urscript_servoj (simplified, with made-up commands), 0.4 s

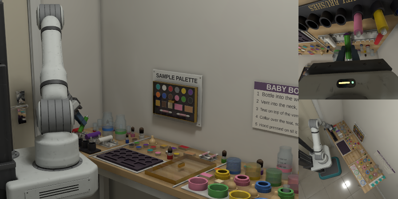R joints -73 34 113 -61 38 -66, 329 466 91, 57 0 -82, -16 98 -10, 18. Torso joints 527. Base. Camera -371 -1378 613, 48 85 -21, 87 -50 0
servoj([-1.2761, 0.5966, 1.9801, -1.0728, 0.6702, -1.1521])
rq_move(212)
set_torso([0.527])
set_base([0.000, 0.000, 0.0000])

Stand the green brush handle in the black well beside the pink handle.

servoj([-1.4953, 0.6902, 2.1684, -1.5969, 1.0546, -0.3515])
rq_move(254)
set_base([0.000, 0.000, 0.0001])
